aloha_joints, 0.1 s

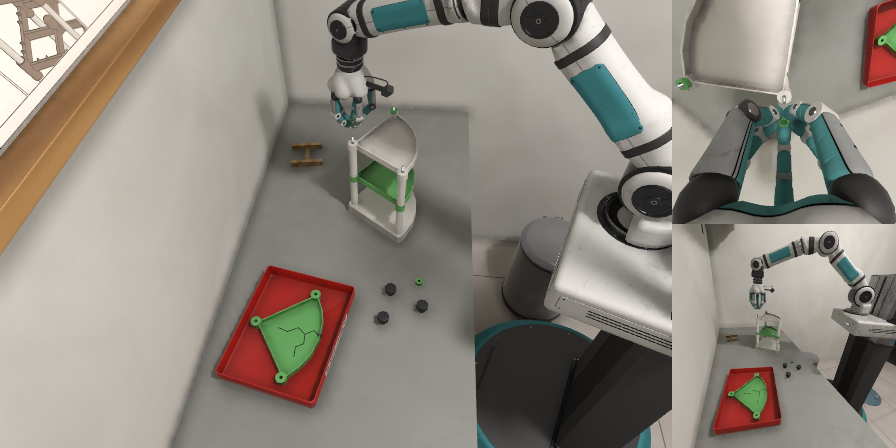R joints 6 41 73 0 66 -36, 705 -72 333, 0 0 -100, 87 50 0, 12, tips 0 -14 146, 13 -5 146, 8 11 146, -8 12 146, -13 -5 146. Torso joints 706. Base. Camera 233 787 1110, 34 -54 -77, -88 -48 -5
[0.113, 0.717, 1.269, 0.000, 1.153, -0.637, 0.08, 0.000, -0.014, 0.146, 0.013, -0.005, 0.146, 0.008, 0.011, 0.146, -0.008, 0.012, 0.146, -0.013, -0.005, 0.146, 0.706, 0.000, 0.000, 0.000]

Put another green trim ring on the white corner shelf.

[0.113, 0.734, 1.280, 0.000, 1.126, -0.637, 0.00, 0.000, -0.005, 0.140, 0.001, 0.001, 0.139, 0.001, 0.000, 0.138, -0.002, 0.000, 0.138, 0.001, -0.001, 0.138, 0.706, 0.000, 0.000, 0.000]
